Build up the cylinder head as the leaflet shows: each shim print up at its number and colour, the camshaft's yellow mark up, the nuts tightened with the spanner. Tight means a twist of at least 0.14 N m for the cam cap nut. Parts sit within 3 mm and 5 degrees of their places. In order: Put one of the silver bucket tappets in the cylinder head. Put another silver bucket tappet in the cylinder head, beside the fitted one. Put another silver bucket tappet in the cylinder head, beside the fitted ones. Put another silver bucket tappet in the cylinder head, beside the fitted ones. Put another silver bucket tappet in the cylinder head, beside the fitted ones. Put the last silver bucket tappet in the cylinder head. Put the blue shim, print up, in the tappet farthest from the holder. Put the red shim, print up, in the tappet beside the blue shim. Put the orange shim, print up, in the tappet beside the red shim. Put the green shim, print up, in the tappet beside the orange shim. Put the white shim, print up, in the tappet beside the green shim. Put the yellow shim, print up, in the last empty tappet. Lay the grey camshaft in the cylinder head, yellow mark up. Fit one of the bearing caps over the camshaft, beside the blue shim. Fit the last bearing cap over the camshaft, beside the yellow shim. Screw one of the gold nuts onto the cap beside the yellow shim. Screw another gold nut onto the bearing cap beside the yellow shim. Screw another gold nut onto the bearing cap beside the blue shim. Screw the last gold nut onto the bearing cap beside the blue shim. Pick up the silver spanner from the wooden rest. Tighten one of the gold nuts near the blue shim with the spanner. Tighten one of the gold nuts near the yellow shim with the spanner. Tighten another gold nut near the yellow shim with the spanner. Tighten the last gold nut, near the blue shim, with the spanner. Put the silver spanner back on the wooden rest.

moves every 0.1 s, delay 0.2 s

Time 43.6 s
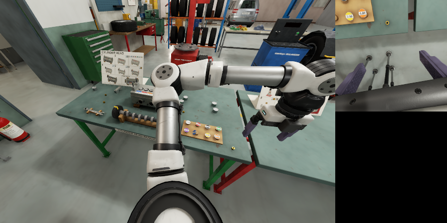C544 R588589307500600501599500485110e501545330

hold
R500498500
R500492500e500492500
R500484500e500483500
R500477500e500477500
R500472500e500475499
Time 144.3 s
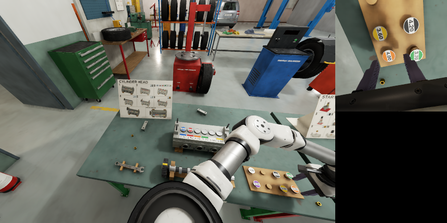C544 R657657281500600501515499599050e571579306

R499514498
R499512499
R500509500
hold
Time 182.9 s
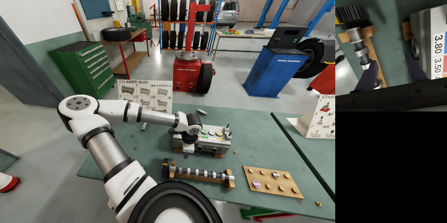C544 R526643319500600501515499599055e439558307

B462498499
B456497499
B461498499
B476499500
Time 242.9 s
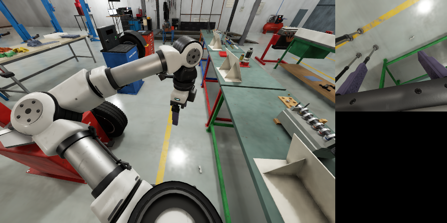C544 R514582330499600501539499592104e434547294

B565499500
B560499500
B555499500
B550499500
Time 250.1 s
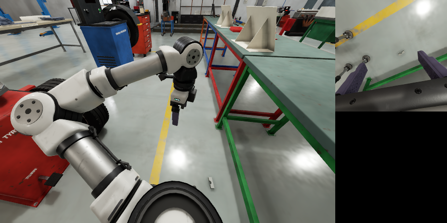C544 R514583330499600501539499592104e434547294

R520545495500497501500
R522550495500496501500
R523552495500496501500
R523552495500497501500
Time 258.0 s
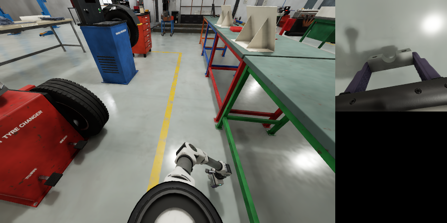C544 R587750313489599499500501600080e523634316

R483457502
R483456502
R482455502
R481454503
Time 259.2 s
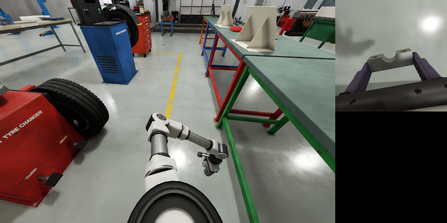C544 R564692318491600500503501600080e486599333

R480453505499502500500
R480453504
R480452504500501499500
R480453505500501499500
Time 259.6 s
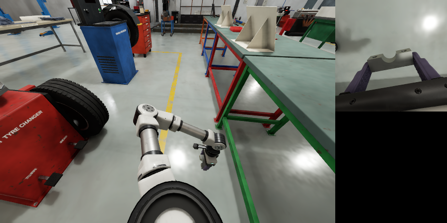C544 R555673320492600499505501600080e474585332

R479453505500502499500e469475486
R480453505499502499500e469475484
R480453505
R480453505500501499500
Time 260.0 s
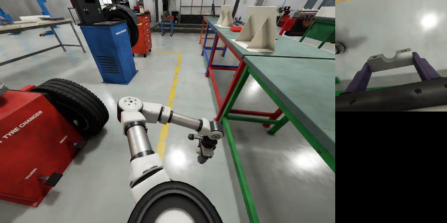C544 R548655322494600500508501600080e465575328

R479453505500502499500
R480453505
R480453505499501500500
R480453505500501499500
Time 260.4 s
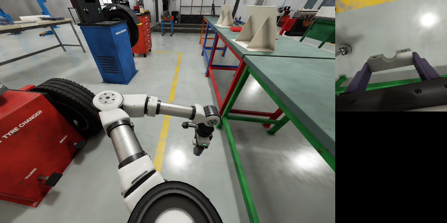C544 R538632324495600500510501600080e451561317

R480453505500502499500
R480453505500502499500
R480453505
R479453505499501499500
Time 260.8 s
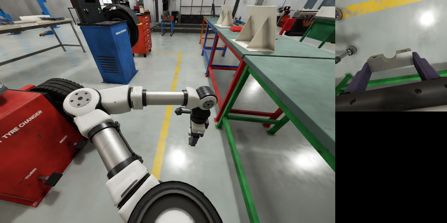C544 R529612326497600500512501599080e442553308

R479453505499502499500
R480454505
R481456504500501500500
R484463503500501500500
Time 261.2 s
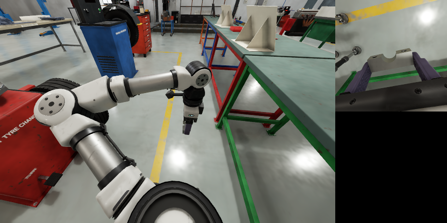C544 R521593328498600499514501599080e437548299

R488473503
R494485502500501500500
hold
hold
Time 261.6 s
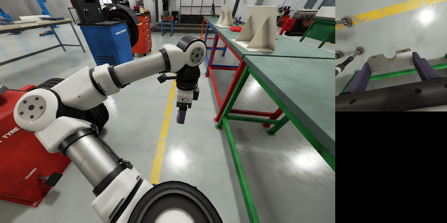C544 R516581329498600499515501599080e435546296

hold
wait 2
R500498500e499500501
R500495500e499497501
R500492500e499492501
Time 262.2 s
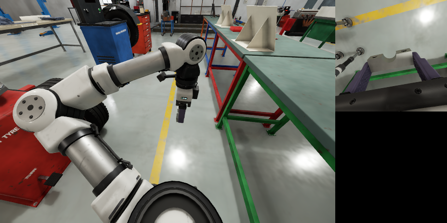C544 R515581329499600499516501599080e435546296

R500489500e500488500
R500485500e500485500
R500482500e500482500
R500478500e500479500
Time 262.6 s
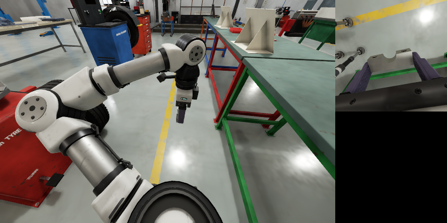C544 R516581329499600499516501599080e435547296

R500476500e500478500
R500473500e501476499
R500476500e501478500
R500478500e500479500
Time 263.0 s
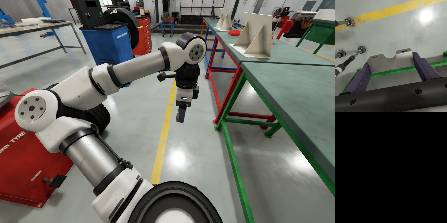C544 R516580329499600499516501599080e436546296

R500479500e500479500
R500479500e500479500
R500479500e500479500
R500478500e500479500
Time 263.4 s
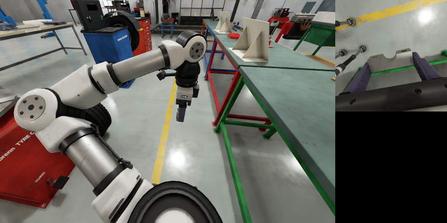C544 R515579329499600499516501599080e436546296

R500479500e500479500
R500480500e499480500
R500479500e499479500
R500477500e500478500
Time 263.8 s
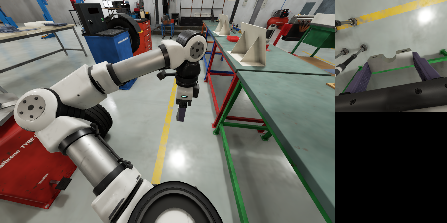C544 R515579329499600499516501599080e436546296

R500478500e500478499
R500481500e500480500
R500480500e500480500
R500480500e499480500
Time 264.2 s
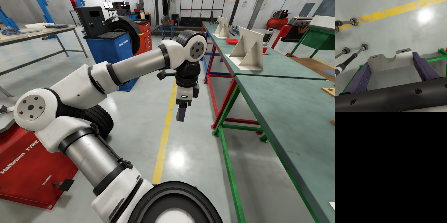C544 R515579329499600499516501599080e436546296

R500478500e500479500
R500478500e500479500
R500480500e500480500
R500481500e499480500
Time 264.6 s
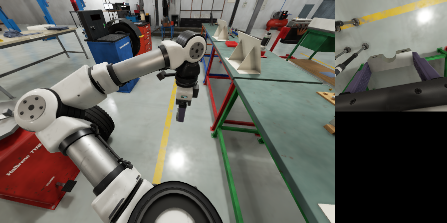C544 R515579329499600499516501599080e436546296

R500479500e499478500
R500476500e500476499
R500477500e500478499
R500480500e500481500
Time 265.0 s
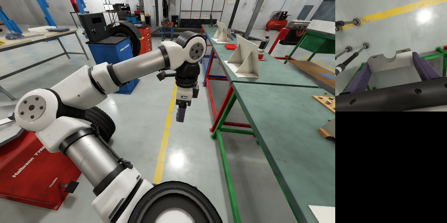C544 R515580329499600499516501599080e436547296

R500481500e499482500
R500481500e500481500
R500481500e500481500
R500481500e500481500
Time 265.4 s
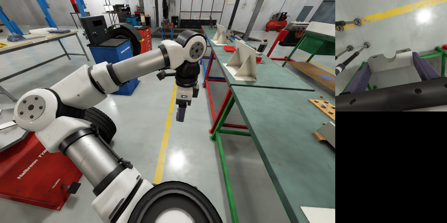C544 R515579329499600499516501599080e436547296

R500481500e499481500
R500480500e499480500
R500478500e500478500
R500478500e500478500
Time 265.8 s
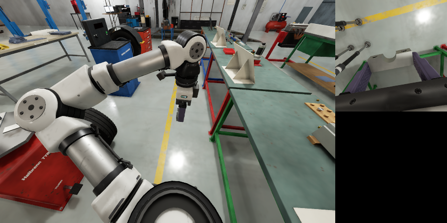C544 R515580329499600499516501599080e436546296

R500478500e500478500
R500478500e500478500
R500477500e500478500
R500478499e500478500
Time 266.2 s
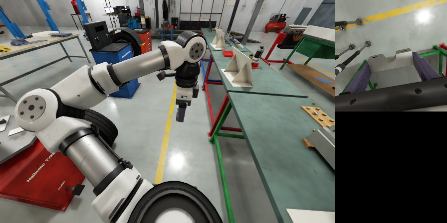C544 R515580329499600499516501599080e436546296

R500478499e500478500
R500478500e500478500
R500480500e500479500
R500483500e499481500
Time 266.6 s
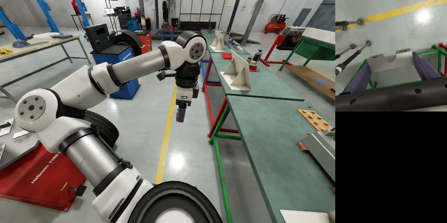C544 R515580329498600499516501599080e436547296

R500487500e499484500
R500490500e499489500
R500494500e500494500
hold
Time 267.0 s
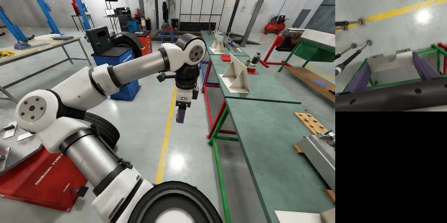C544 R515581329498600499516501599080e435547296

hold
B499500500
B496500500
B489500500
B481499500
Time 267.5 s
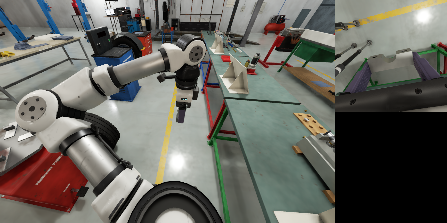C544 R515581329499600499516501599080e435546296

R500498499 B473499500
B466499500
B458499500
B452498500
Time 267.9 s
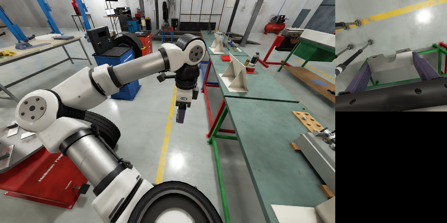C544 R515581329498600499516501599080e435546294

B446498500
B441498499
B436498499
B433498500
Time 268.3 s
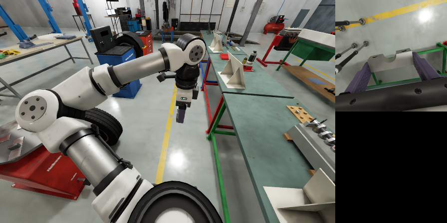C544 R515581329498600499516501599080e435546293

B430498500
B427497500
B426497500
B425497500
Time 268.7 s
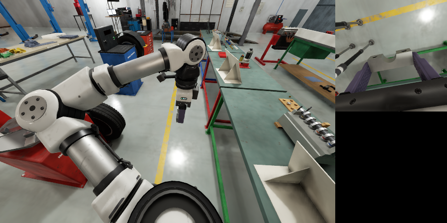C544 R515581329499600499516501599080e435546292

B426498499
B427498499
B430498500
B433498500
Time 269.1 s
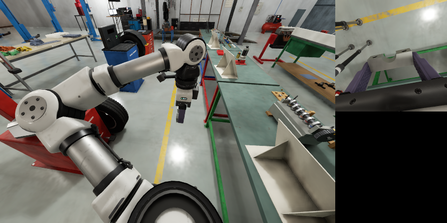C544 R515581329498600499516501599080e435546296

B437498500
B441498500
B446498500
B452498500
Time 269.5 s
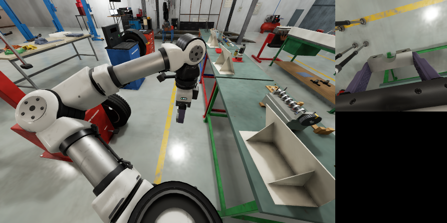C544 R515581329499600499516501599080e435546293

B459498500
B466499500
B473499499
B481500499
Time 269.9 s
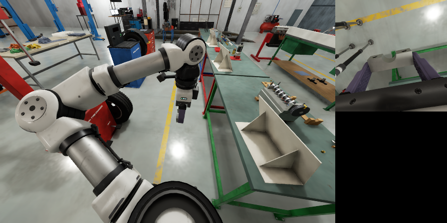C544 R515581329499600499516501599080e435546296

B489500500
hold
B500498500
B501497500
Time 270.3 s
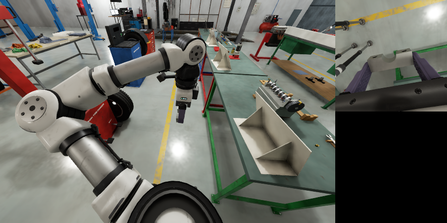C544 R515581330498600499516501599080e435546296

B500495500
B499493500
B499491500
B500489500
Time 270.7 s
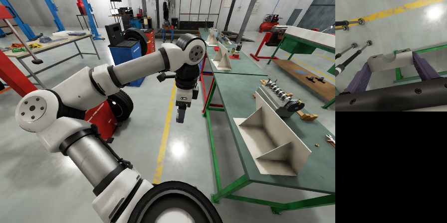C544 R515581329498600499516501599080e435546296

B500487500
B500486499
B499484499
B499482500
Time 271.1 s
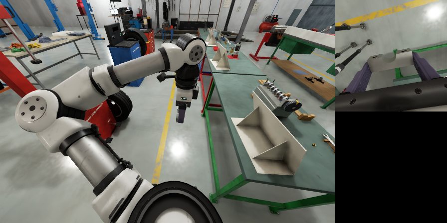C544 R516581329499600499516501599080e435546296

B500480500
B500479500
B500477499
B499476499
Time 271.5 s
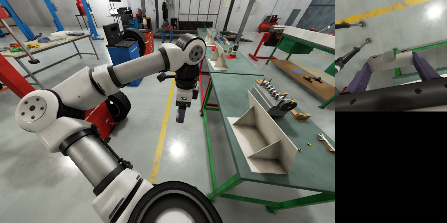C544 R515581329499600499516501599080e436546296

B499474499
B500472500
B500470500
B500469500
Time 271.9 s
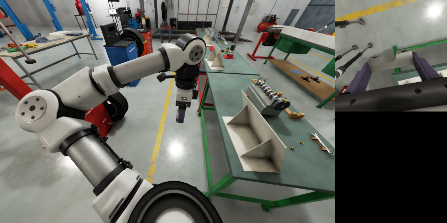C544 R515581329499600499516501599080e435546296

B499468499
B499467499
B499465499
B500464499
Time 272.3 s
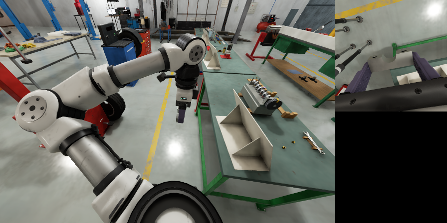C544 R516581329499600499516501599080e437546296

B500462499
B500461499
B499460500
B499459500
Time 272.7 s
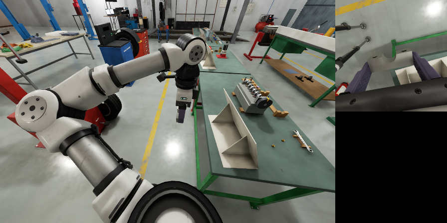C544 R515581329499600499516501599080e435546296

B499458499
B499457499
B500456499
B500456499
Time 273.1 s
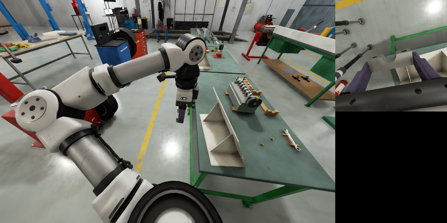C544 R515581329499600499516501599080e438546296

B499455499
B499454499
B499453499
B499453499
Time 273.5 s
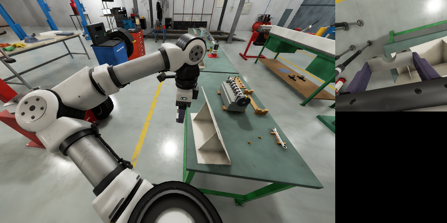C544 R515581329499600499516501599080e435546296

B499453499
B500452499
B500451499
B499451499
